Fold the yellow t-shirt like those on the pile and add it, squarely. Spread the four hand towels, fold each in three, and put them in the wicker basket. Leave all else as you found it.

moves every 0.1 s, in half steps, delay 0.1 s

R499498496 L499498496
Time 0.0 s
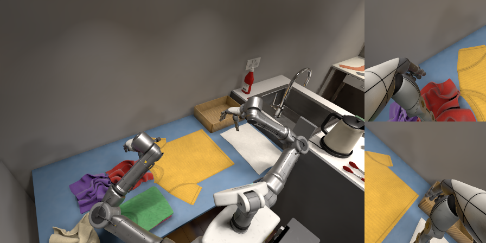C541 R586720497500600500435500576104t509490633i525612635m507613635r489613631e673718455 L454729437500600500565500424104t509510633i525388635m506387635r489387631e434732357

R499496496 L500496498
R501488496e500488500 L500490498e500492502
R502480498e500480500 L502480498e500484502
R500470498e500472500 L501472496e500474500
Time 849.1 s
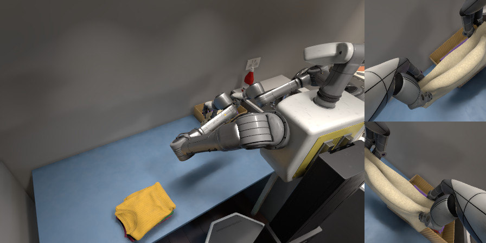C541 R600718537500600500440500580006t518544632i524566635m507568635r489562632e699641517 L560718512500600500540500408007t517458633i524436635m506435635r489440631e515692421

R550492563500496500500t502521490e532470495 L548492561500506500500t503475489
R544492562500496500500t502521490e527478494 L544490562502506498500t503475489
R538492561500496500500t502521490e516478498 L538492561502506498500t503475489
R530494562500496500500t502521490e504480501 L530494562502506500500t503475489
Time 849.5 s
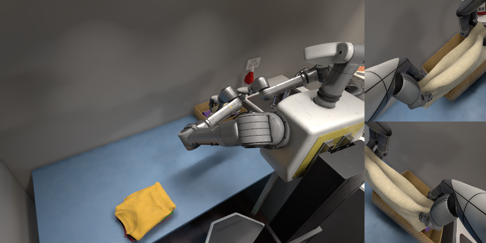C541 R610717551500600499437500578006t518544632i524566635m507568635r489562632e707634516 L570717526500600499536499407007t517458633i524436635m506435635r489440631e524689434

R524494565t502521491e498482502 L522494565502506500500t503475489
R515494571500498500500t502521491e485488506 L513494571502506500500t503475489
R508494576500496500500t502521491e471486511 L506494574t503475489
R500496579t502521490 L500496579502504500500t503475489
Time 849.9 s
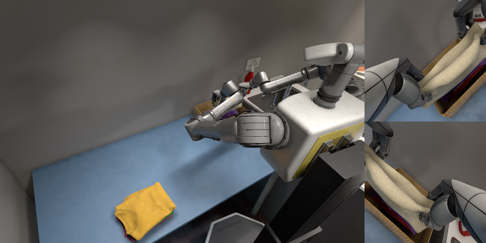C541 R615717566500600499436501576006t518544632i524566635m507568635r489562632e708629516 L575716541500600499532499405007t517458633i524436635m506435635r489440631e531684445

R496494580502498500500t502521490 L494496580504504499500t503475489
R494496566t502521490 L492496566504504499500t503475489
R493494548502498500500t502521490 L491496548t503475489
R495494521t502521490 L494496523t503475489
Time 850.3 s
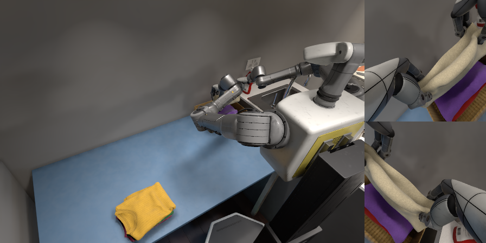C541 R614717582500600499434501575006t518544632i524566635m507568635r489562632e700627519 L574716557500600499530499405007t517458633i524436635m506435635r489440631e538676454

Rt502521491 Lt503475489
Rt502521491 Lt503475489
R499498494502500500500t502521491 Lt503475489
Rt502521490 Lt503475489
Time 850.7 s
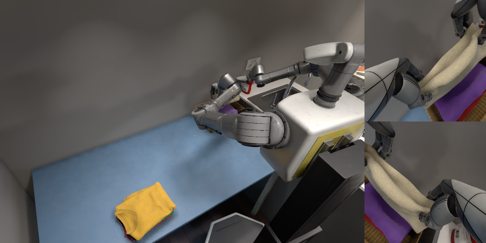C541 R614716584500600500434500575006t518544632i524566635m507568635r489562632e698627519 L574715559500600500530500405007t517458633i524435635m506435635r489440631e539674456

Rt502521490 Lt503475489
Rt502521490 Lt503475489
Rt502521490 Lt503475489
R499496494t502521490 L497496494t503475489
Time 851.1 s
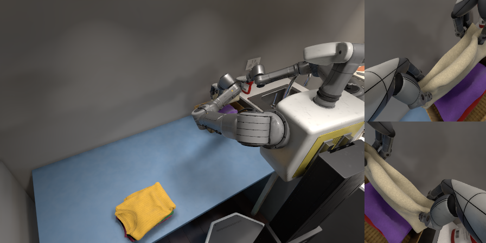C541 R614716584500600500434500575006t518544632i524566635m507568635r489562632e697627519 L574716559500600500530500405007t517458633i524435635m506435635r489440631e539675456

R499498492t502521490 L497498492500502500500t503475489
R497498492t502521491 L497498494t503475489
Rt502521491 Lt503475489
Rt502521490 Lt503475489
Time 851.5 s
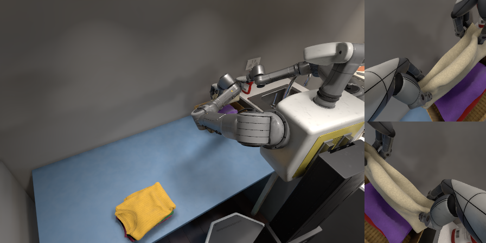C541 R614716583500600500434500575006t518544632i524566635m507568635r489562632e698627519 L573716559500600500530500404007t517458633i524435635m506435635r489440631e539675455

Rt502521490 Lt503475489
Rt502521490 Lt503475489
R499498496t502521490 Lt503475489
R496500501t502521490 L494500501t503475489
R489504508t502521491 L489506508t503475489
R482510515t502521491 L482512517t503475489
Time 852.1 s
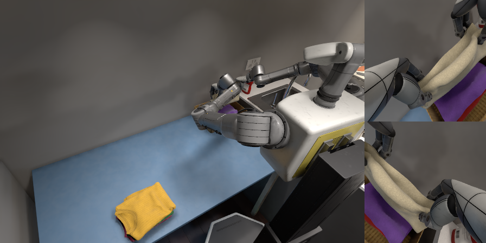C541 R613716584500600500434500575006t518544632i524566635m507568635r489562632e697627519 L573716559500600500530500404007t517458633i524435635m506435635r489440631e539675456

R479516522t502521490 L477518522t503475489
R477520524t502521490 L475520524t503475489
R477520524t502521490e446514504 L477520524t503475489
R479520520t502521490 L481522521t503475489
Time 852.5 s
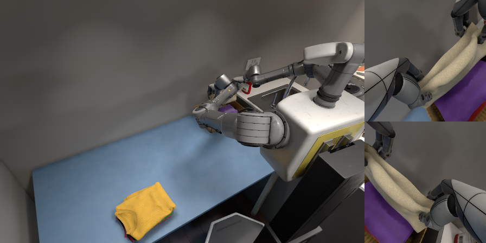C541 R609720589500600499434501575006t518544632i524566635m507568635r489562632e690630521 L569720564500600499530499404007t517458633i524435635m506435635r489440631e541673457

R483522519t502521490 L483524519502500500500t503475489
R485524519t502521491 L483524519t503475489
R484526517t502521491 L483524519t503475489
R484528517t502521490 L485528519t503475489
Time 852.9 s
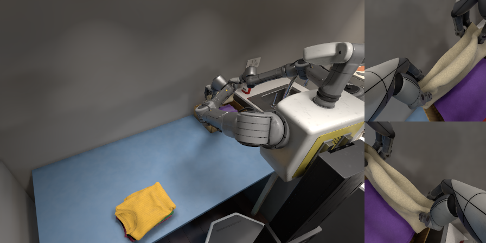C541 R605726594500600499434501575006t518544632i524566635m507568635r489562632e678634521 L565726570500600500530500405007t517458633i524435635m506435635r489440631e546671460

R487530518t502521490 L485532519t503475489
R488532514t502521490 L488532514t503475489
R491532507t502521490 L491530509t503475489
R499530494t502521490 L499532496t503475489
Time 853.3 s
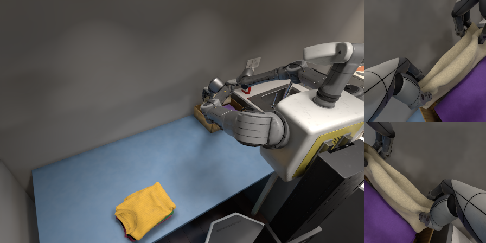C541 R603733599500600499434501575006t518544632i524566635m507568635r489562632e671640520 L562732574500600500530499405007t517458633i524435635m506435635r489440631e551669463

R507530483t502521491 L505532483t503475489
R510528474t502521491e499518496 L512530474t503475489
R513528468t502521490e508514497 L514528472t503475489
R515526465t502521490 L513526470t503475489
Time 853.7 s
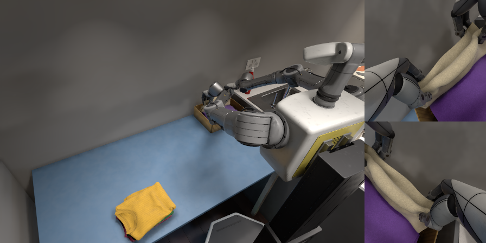C541 R603740597500600499434500575006t518544632i524566635m507568635r489562632e669645519 L563740573500600500530500405007t517458633i524435635m506435635r489440631e555672462

R517524465t502521490 L515524467t503475489e492520485
R519522465t502521490 L517524465t503475489
R516522463t502521490 L515522467t503475489
R519522465t502521491 L515522467t503475489
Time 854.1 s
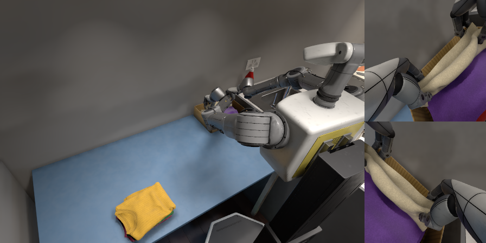C541 R607746592500600500434500575006t518544632i524566635m507568635r489562632e676648518 L567746567500600500530500405007t517458633i524435635m506435635r489440631e552678457

R517520465t502521491 L517520469t503475489
R515516469t502521490 L514516472t503475489
R510512476t502521490 L511510478t503475489
R506506485t502521490 L504506487t503475489
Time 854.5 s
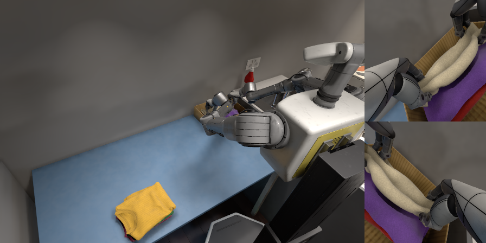C541 R610750586500600500434500575006t518544632i524566635m507568635r489562632e684653516 L570750562500600500530500405007t517458633i524436635m506435635r489440631e550683453

Rt502521490 Lt503475489
Rt502521490 L499498496t503475489
Rt502521491 Lt503475489
Rt502521491 Lt503475489
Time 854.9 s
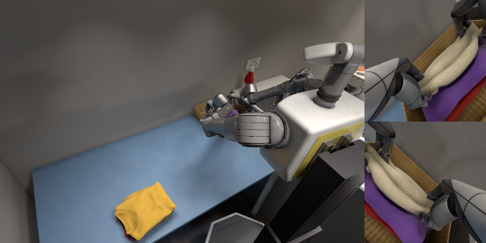C541 R611751585500600500434500575006t518544632i524566635m507567635r489562632e685654516 L571751560500600500530500405007t517458633i524436635m506435635r489440631e550684452

Rt502521490 Lt503475489
Rt502521490 L499498494t503475489
R501498494t502519492i499485495 Lt502476489m500509497
R501498492t501515494i499487496m500493498 L499498494t502482493i499512496m500507498r500499500
R500498490500500498500t501513495i499489496 L501498492498500498500t500496498i500505498m500503499r500496500
R500496490t500508497i499492497m500495498r500501500 L500496490t499507501i501498500m500498500r500492500
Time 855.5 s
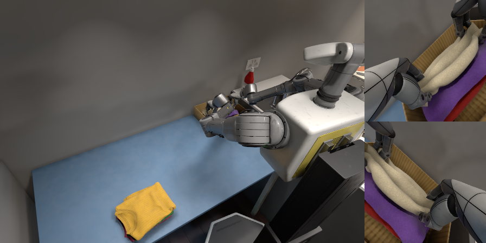C541 R611751584500600500434500575006t518544632i525566635m507568635r489562632e686654516 L571751560500600500530500405007t517458633i524435635m506435635r489440631e550684452

R500496490t499499500i500496499m500497499r500503499 L501496492t499505501i501500500m500501500r500495500
R502498489498500498500t498489502i500503500m500502500r500508499 L503496491t499507501i501496500m500497500r500494500
R504498489t498492502i500501500m500499500r500504500 L502498489498500498500i501498500m500499500r500498500
R504496489498500498500t498490501i500504500m500503500r500506500 L502498489496500499500t499506500i501494500m500495500r500495500
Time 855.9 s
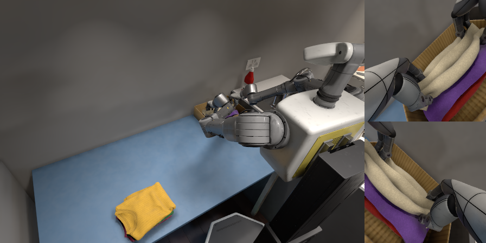C541 R612751583501600499434501575011t517539634i525566635m507567635r489565631e686654516 L572751559501600499530499405016t516466635i525433635m506433636r489433631e549684452

R504496487497500496500t499495500i500501500m499500500r500501500 L504496489496498499500t500501500i500499500m500499500r500499500
R504496485495502497500t499495500i500504500m500504500r500504500 L506494487496496499500t500502500i499497500m500497500r500496500
R505496483493502495500t499495500i500506500m500506500r500506500 L506496485493496497500t499504500i499495500m500495500r500494500
R509494480491504493500t499493500i500509500m500509500r500509500 L507494481489494496500t499507499i500492500m500491500r500491500
